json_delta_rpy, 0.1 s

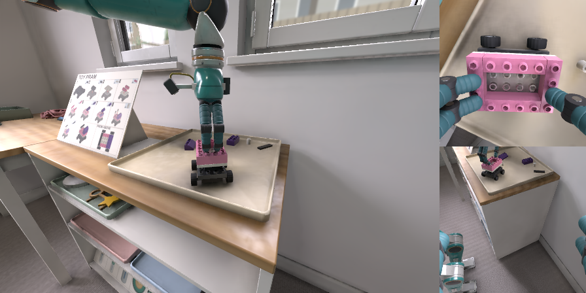R 363 -304 294, 22 82 -52, 97 -23 5, 126, tips 0 -75 146, 12 74 147, -12 74 147. L 405 268 97, 1 1 -100, 69 73 2, 61, tips 0 40 139, 12 -38 139, -12 -38 139. Base. Head 38 22. Camera 171 57 211, 73 57 -37, 62 -79 0

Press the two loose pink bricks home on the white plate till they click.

{"left": {"position": {"x": -0.1, "y": 0.5, "z": 3.8}, "grip": 0.50}}
